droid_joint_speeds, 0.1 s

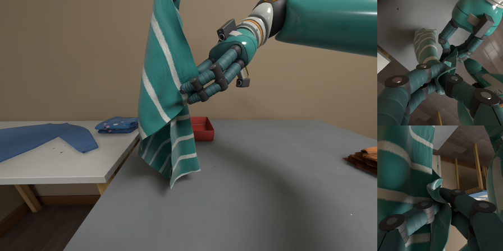R joints 72 40 -44 82 123 -87 -157, 425 -4 1054, -44 69 -58, -85 -53 0, 0, tips 0 -5 145, 12 3 147, -12 2 147. L joints 115 38 -68 65 -63 106 -73, 469 31 1207, -12 -13 -98, -66 -73 18, 0, tips 0 4 146, 12 -1 146, -12 -6 148. Torso joints 486. Base. Head 0 22. Camera 201 0 1080, 93 0 -37, 0 -100 0

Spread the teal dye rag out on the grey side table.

[0.00, 0.00, 0.00, 0.00, 0.00, 0.00, 0.00, 1.00, 0.000, 0.000, 0.000, 0.000, 0.000, 0.000, 0.000, 0.000, 0.000, 0.00, 0.00, 0.00, 0.00, 0.00, 0.00, 0.00, 1.00, 0.000, 0.000, 0.000, 0.000, 0.000, 0.000, 0.000, 0.000, 0.000, 0.000, 0.000, 0.000, 0.00, 0.00, 0.00]
